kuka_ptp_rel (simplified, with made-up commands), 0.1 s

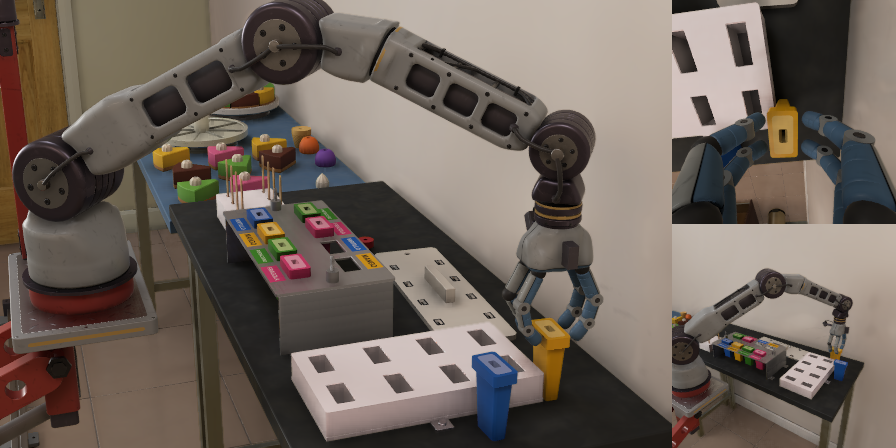R joints 37 54 60 0 66 -32, 861 -437 98, 0 0 -100, 100 -9 0, 40, tips 18 -28 147, 18 28 147, -18 28 147, -18 -28 147. Torso joints 413. Camera 222 -1509 698, 28 89 -35, 95 -31 -1

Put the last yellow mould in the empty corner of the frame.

GRIP(29.2)
SET_ring({ring_x 0.0, ring_y 1.3, ring_z 0.0})
